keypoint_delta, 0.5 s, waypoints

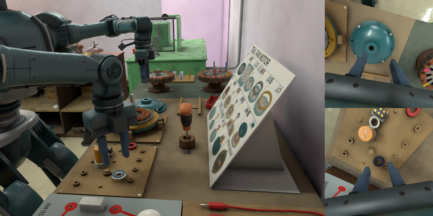R -127 323 534, 0 100 -1, 79 0 62, 41. L -83 269 1044, 0 100 0, 14 0 99, 54. Base. Camera 386, -2 36 93, 100 5 0

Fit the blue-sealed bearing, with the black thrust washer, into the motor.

R501547501500500499500500499 L500500500 B500500500
